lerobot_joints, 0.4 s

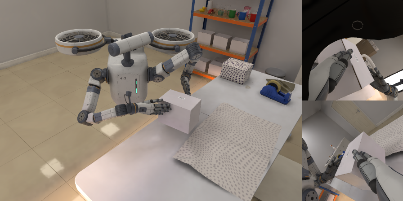R joints 47 18 -52 111 -71 56 -132, 246 149 960, -85 52 -7, 52 84 -12, 31, tips 55 104 75, 27 144 97, 4 156 99, -17 142 101, -39 120 89. L joints -21 137 -108 136 51 112 78, 160 284 967, 49 -87 -10, -86 -50 12, 31, tips 55 -104 74, 26 -143 97, 4 -156 99, -18 -145 98, -39 -121 88. Torso joints 422. Camera 1320 13 1694, -82 9 -57, 9 100 2
{"right_j1.pos": 46.6, "right_j2.pos": 17.6, "right_j3.pos": -51.7, "right_j4.pos": 111.0, "right_j5.pos": -71.3, "right_j6.pos": 55.5, "right_j7.pos": -132.5, "right_grip.pos": 33, "right_thumb_x.pos": 55.0, "right_thumb_y.pos": 103.5, "right_thumb_z.pos": 74.9, "right_index_x.pos": 26.9, "right_index_y.pos": 143.6, "right_index_z.pos": 96.9, "right_middle_x.pos": 4.5, "right_middle_y.pos": 156.2, "right_middle_z.pos": 98.9, "right_ring_x.pos": -17.2, "right_ring_y.pos": 142.0, "right_ring_z.pos": 101.3, "right_little_x.pos": -39.5, "right_little_y.pos": 120.2, "right_little_z.pos": 88.7, "left_j1.pos": -21.2, "left_j2.pos": 137.2, "left_j3.pos": -108.2, "left_j4.pos": 135.8, "left_j5.pos": 51.5, "left_j6.pos": 112.3, "left_j7.pos": 78.2, "left_grip.pos": 32, "left_thumb_x.pos": 55.3, "left_thumb_y.pos": -103.9, "left_thumb_z.pos": 74.3, "left_index_x.pos": 26.4, "left_index_y.pos": -143.3, "left_index_z.pos": 97.0, "left_middle_x.pos": 4.1, "left_middle_y.pos": -155.6, "left_middle_z.pos": 99.1, "left_ring_x.pos": -17.8, "left_ring_y.pos": -145.1, "left_ring_z.pos": 97.6, "left_little_x.pos": -39.3, "left_little_y.pos": -120.7, "left_little_z.pos": 88.2, "t1.pos": 421.9}

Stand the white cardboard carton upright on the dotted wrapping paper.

{"right_j1.pos": 46.7, "right_j2.pos": 16.1, "right_j3.pos": -51.9, "right_j4.pos": 109.5, "right_j5.pos": -69.6, "right_j6.pos": 57.1, "right_j7.pos": -134.5, "right_grip.pos": 29, "right_thumb_x.pos": 55.7, "right_thumb_y.pos": 103.8, "right_thumb_z.pos": 74.4, "right_index_x.pos": 26.9, "right_index_y.pos": 143.9, "right_index_z.pos": 96.6, "right_middle_x.pos": 8.6, "right_middle_y.pos": 149.2, "right_middle_z.pos": 106.9, "right_ring_x.pos": -18.2, "right_ring_y.pos": 145.5, "right_ring_z.pos": 96.3, "right_little_x.pos": -40.1, "right_little_y.pos": 122.4, "right_little_z.pos": 85.6, "left_j1.pos": -21.3, "left_j2.pos": 137.5, "left_j3.pos": -106.4, "left_j4.pos": 135.4, "left_j5.pos": 50.4, "left_j6.pos": 111.8, "left_j7.pos": 78.7, "left_grip.pos": 16, "left_thumb_x.pos": 55.8, "left_thumb_y.pos": -103.5, "left_thumb_z.pos": 74.6, "left_index_x.pos": 26.9, "left_index_y.pos": -143.3, "left_index_z.pos": 97.0, "left_middle_x.pos": 6.1, "left_middle_y.pos": -138.5, "left_middle_z.pos": 115.1, "left_ring_x.pos": -17.9, "left_ring_y.pos": -145.2, "left_ring_z.pos": 97.4, "left_little_x.pos": -40.3, "left_little_y.pos": -123.0, "left_little_z.pos": 84.8, "t1.pos": 421.8}
